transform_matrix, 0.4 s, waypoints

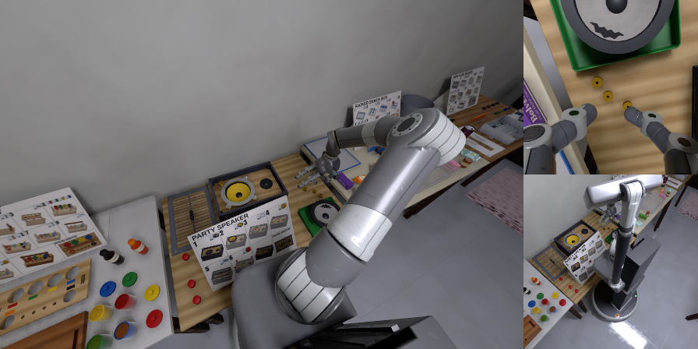R 492 -365 153, 0 0 -100, 20 98 0, 34, tips 0 -30 176, 30 124 157, 0 28 178, -30 124 157. Base. Camera 13 132 939, 61 -21 -77, -32 -95 0
matrix: -0.980 0.200 -0.001 0.492 0.200 0.980 0.005 -0.365 0.002 0.004 -1.000 0.153; gripper: 0.034; thumb: 0.000 -0.030 0.176; index: 0.030 0.124 0.157; middle: 0.000 0.028 0.178; ring: -0.030 0.124 0.157
base: 0.000 0.000 0.000

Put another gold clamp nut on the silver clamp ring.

matrix: -0.978 0.208 0.006 0.483 0.208 0.978 0.002 -0.395 -0.006 0.003 -1.000 0.056; index: 0.030 0.124 0.158; middle: 0.000 0.027 0.178
